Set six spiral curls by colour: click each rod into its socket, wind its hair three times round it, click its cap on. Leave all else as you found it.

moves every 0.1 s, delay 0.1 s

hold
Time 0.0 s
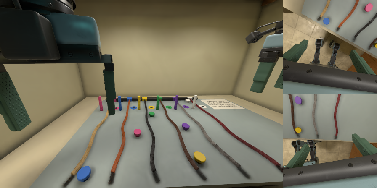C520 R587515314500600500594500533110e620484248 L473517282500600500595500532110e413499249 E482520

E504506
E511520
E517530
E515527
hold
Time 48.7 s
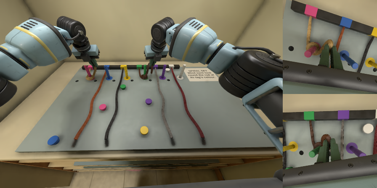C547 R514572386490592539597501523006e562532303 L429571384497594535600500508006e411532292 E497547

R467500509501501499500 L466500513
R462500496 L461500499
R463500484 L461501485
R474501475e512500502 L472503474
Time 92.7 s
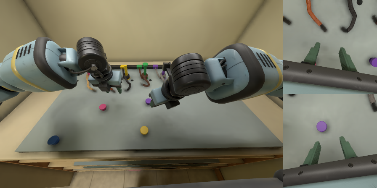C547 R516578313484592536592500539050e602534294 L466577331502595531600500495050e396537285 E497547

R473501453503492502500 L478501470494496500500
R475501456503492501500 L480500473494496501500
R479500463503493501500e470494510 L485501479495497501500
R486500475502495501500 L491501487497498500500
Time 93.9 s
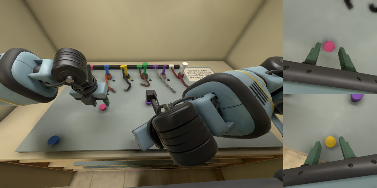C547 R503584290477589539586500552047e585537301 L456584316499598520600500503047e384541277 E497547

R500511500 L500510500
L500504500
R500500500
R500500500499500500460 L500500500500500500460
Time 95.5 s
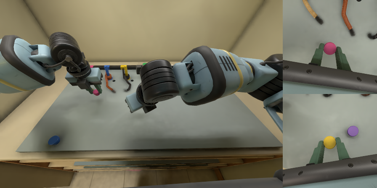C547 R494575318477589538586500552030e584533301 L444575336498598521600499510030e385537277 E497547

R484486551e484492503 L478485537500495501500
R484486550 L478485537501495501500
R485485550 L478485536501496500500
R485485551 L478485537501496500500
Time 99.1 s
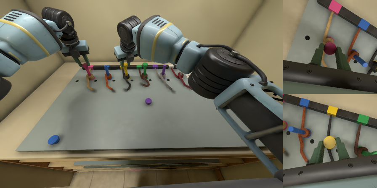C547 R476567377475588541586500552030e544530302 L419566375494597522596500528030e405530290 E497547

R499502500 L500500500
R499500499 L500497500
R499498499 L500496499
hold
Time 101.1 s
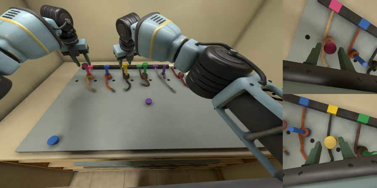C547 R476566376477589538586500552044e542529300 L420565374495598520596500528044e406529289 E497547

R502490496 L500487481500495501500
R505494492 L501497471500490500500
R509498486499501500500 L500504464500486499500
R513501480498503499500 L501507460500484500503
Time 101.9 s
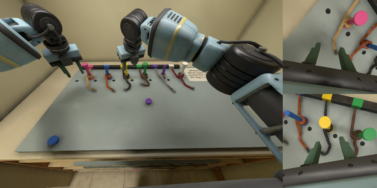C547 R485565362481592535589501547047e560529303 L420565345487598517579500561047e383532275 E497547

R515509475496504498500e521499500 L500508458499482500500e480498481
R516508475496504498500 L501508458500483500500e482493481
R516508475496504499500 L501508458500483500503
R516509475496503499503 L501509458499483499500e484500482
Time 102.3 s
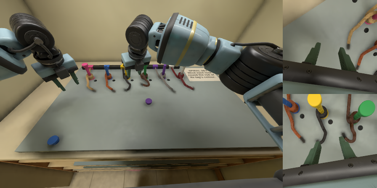C547 R491568353485593532591501542047e567529303 L421568329484598514563499577047e377532269 E497547

R516510476496503498500 L501509458499482499500e485500482
R515508476496504498500 L501508458499482500500e488500484
R515507475496504498500 L501507459499483500500
R516510475496504498500 L501509459499483500500
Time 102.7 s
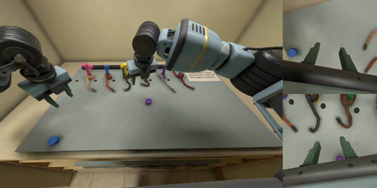C547 R498572342488595528593501537050e576531303 L421572312481598509541499591050e371532262 E497547

R516510476496504499500 L500509459499483500500
R515508476496503499500 L501508459500483500500
R515508476496503498500 L501508458500483500500
R514507478496503498500 L501507460499483500500
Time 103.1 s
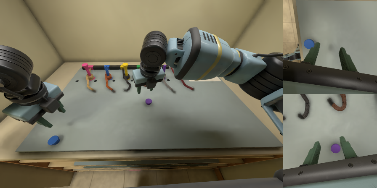C547 R506576330492597523595500531050e584534301 L421576292479598504514499599050e365534253 E497547

R511506482497503499500 L500506465499485500500
R508504488498502499500 L500505473500489500500
R504502494 L500503485500494500500
R501501498
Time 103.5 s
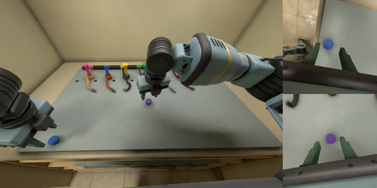C547 R509578325494598520596500528050e587535300 L421578280479598501498499600050e363535249 E497547

hold
hold
R499509501500500500497 L500510500499500499497e499500498
R499518501e502505500 L499519500
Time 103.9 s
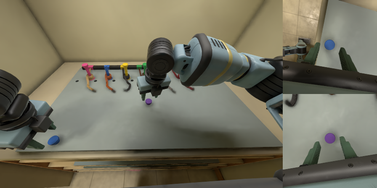C547 R509578325494598520596500528049e587535300 L421578280479598500498500600050e363535249 E497547

R500521501e501508500 L499521500500500500500
R500516501e500508500 L500518500
R500512499e500507500 L500512500
hold
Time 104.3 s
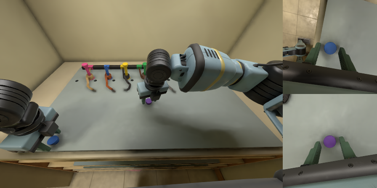C547 R509586325494598520596500528047e587537300 L421586280479598499497500600047e362537247 E497547

hold
R500500500500500500460 L500500500500500500460
R500500500500500500460 L500500500500500500460
R500500500500500500460 L500500500500500500460
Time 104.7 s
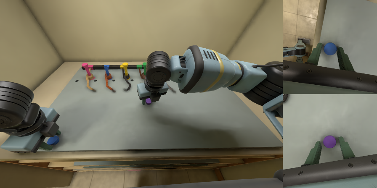C547 R509587325494598520596500528031e588538300 L421587280479598499497500600031e362537247 E497547

R500500500500500500469
R500499500 L501498501
R500495501 L502492504500501500500
R501491502 L503486510500503500500
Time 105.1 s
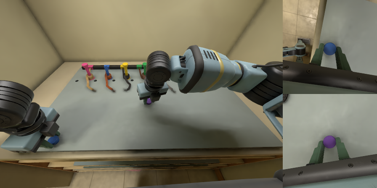C547 R509586325494598520596500528030e588538300 L421585281479598500498500600030e362537248 E497547

R503489506 L505485520500508500500
R505488511 L508487530500513500500
R508488517 L510489536500517500500
R510488521 L510490538500518500500
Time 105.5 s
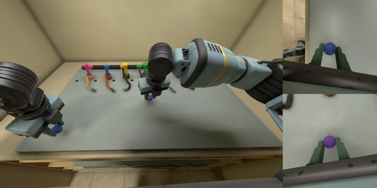C547 R511581329494598520596500528030e588535300 L424580292480598503515501599030e367535256 E497547

R511489523 L511490539501518500500
R510489523 L511490539501518500500
R511489523 L510491539501518500500e514493518
R511489523 L510491539500518500500
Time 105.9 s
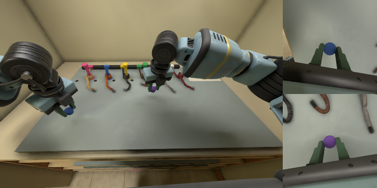C547 R516576339494598520596500528030e589534300 L429575309481598508541500591030e373533265 E497547

R511490523 L511490538500518500500
R510490523e498491500 L511490538501518500500
R510489523 L510490539501518500500
R511489523 L510490539500518499500
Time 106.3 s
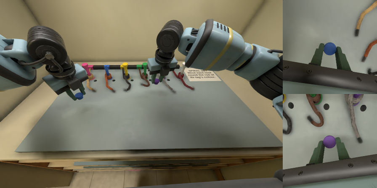C547 R520572348494598520596500528030e589532300 L433572323483598512561500579030e379532271 E497547

R511490523 L511490539500518499500
R511489523 L511490538501518500500
R510489523 L511491538501518500500
R511489523 L511491539501518500500
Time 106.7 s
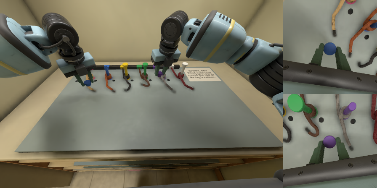C547 R525567359494598520596500528030e586529300 L438567342489598516582500557030e389529280 E497547

R511490523 L510490539501518500500
R510490523 L511490538501518500500
R510489523 L511490538501518500500
R511489523 L511490539501518500500
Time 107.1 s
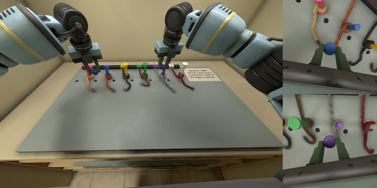C547 R529562369494598519596501528030e581527301 L443563358494598519594500533030e401527287 E497547

R511490522 L510489539500518500500
R509491520 L510490538500518500500
R507493516 L509491533501515500500
R505494511 L508492526501512500500
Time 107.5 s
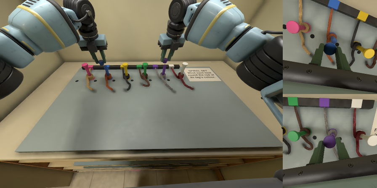C547 R533559377494598519596501529030e574524302 L447559374499598520600499509030e420524293 E497547

R503496506 L505495515501507501500
hold
L499500501
hold
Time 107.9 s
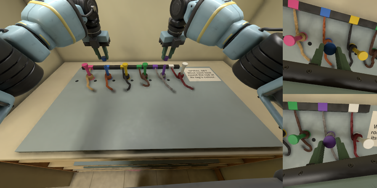C547 R534558379494598520596500529030e572524302 L448558378499598521600500503030e428522294 E497547

R500501499500501500500 L500501500
R501506494 L501506494
R501511489 L501511488
R500512491 L500512489
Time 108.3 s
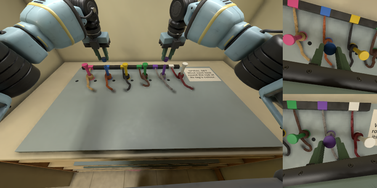C547 R534560376494598520596500528030e577525302 L448560375499598521600501503030e422524294 E497547

R499509496 L500509495
R500507500 L500506499
R500505502e498498501 L500505501
R500503502 L500504502
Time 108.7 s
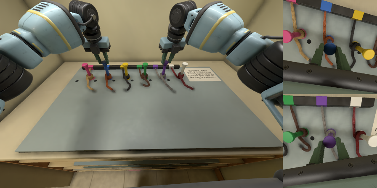C547 R534563376494598520596500528030e578527302 L448563374499598521600500503030e419526293 E497547

R499503501 L500504502
R500506500 L500506500
R500505500 L500504500
L500504499
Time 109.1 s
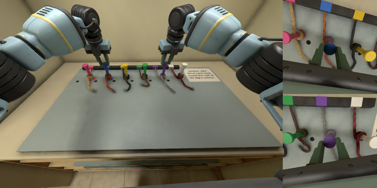C547 R534565376494598521596500528030e578528302 L448565375499598521600500503030e419527294 E497547

hold
hold
R501504501 L499503500
R501503503 L498502500
R500502503 L498502499
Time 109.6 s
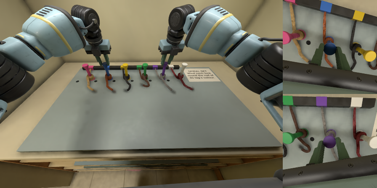C547 R534565376494598520596500528030e578528302 L448565375499598522600500503030e419527294 E497547

R499502502 L499502498499500500500
R498501499 L501502498
R498500498 L502501499
R499500497 L502501500
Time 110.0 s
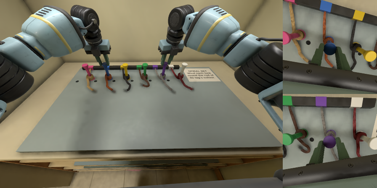C547 R534566377494598520596500527030e577528302 L448566375500598522600500503030e418527293 E497547

R500499497 L501500501
R501499498 L500500501
L499499501
R501499499 L498499501
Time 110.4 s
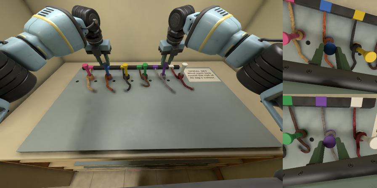C547 R534566376494598521596500528030e578528302 L449566375499598520600500502030e420527294 E497547

R501500500 L497499500
R500501500 L498501499
R499503499 L500503499
hold
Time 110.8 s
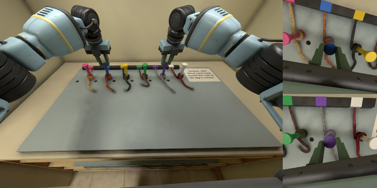C547 R534566377494598520596500528030e578529302 L448566375500598521600500502030e419528294 E497547

hold
hold
R500507500 L500507500
R500513500 L500513500
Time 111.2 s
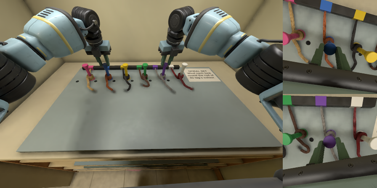C547 R534567376494598520596500528030e578529302 L448567375500598521600500502030e419528294 E497547

R500515500 L500515500
R500518500 L500518500
R500519500 L500519500
R500517500 L499518500
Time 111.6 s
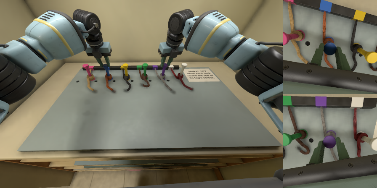C547 R534568378493597523596500528030e579530303 L448568376499597523600500503030e418529295 E497547

R500510500 L499511500
R500502500 L499503500
R500500500 L500501500
R500499499 L500500500
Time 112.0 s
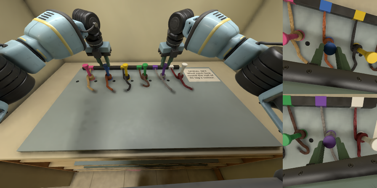C547 R534568377494598521596500528030e578530302 L448567375500598522600500502030e419528294 E497547

R500498499
hold
hold
R500498499500500500514 L499499499500500500514
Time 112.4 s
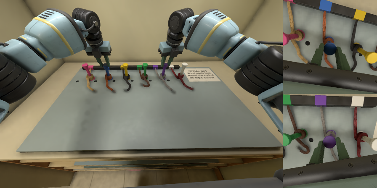C547 R534568377494598520596500528030e578530302 L448567375500598521600500502030e419528294 E497547

hold
hold
R500500500
R501495499 L500495499
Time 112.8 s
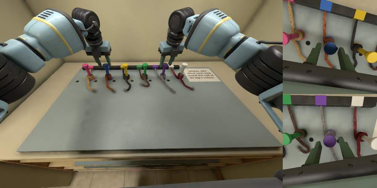C547 R534567376494598520596500528044e579530302 L448567375500598521600500502044e418528294 E497547

R502484495499500499500 L500484496
R506475485497500499509 L501475485497500500509
R512472470494500498500 L501471469493500500500
R518473460491500497511 L501472459490500500514
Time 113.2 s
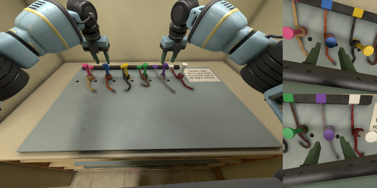C547 R536560372495598517596500528053e580527301 L448560371500598518600500502053e418525293 E497547

R519474455489500497500e526484489 L501473455489500500500
R518477458490500497500e525478488 L501477457490500499500e481484489
R515481464491500498500e521476487 L500480463491500499500e485479489
R510488474493500498500e513482490 L500488474493500500500e491483491
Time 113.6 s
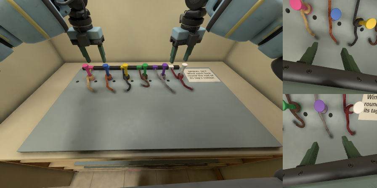C547 R544548352499600503596500528060e593517296 L449548351500600503600500502060e408517288 E497547

R505494488 L501494488
hold
hold
hold
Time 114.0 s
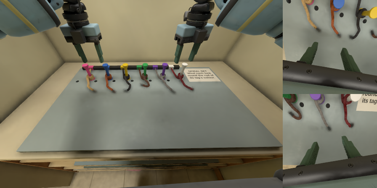C547 R546547349500600500596500528060e594515295 L449547348500600500600500502060e407515287 E497547

hold
L500500500
hold
hold
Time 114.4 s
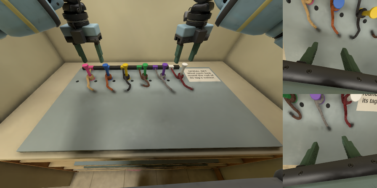C547 R546547349500600500596500528060e594515295 L449547348500600500600500502060e407515287 E497547

hold
hold
hold
hold
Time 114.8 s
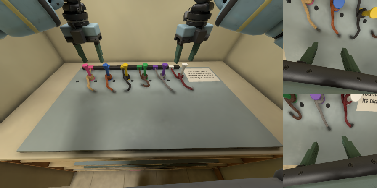C547 R545547349500600500596500528060e594515295 L449547348500600500600500502060e407515287 E497547

done
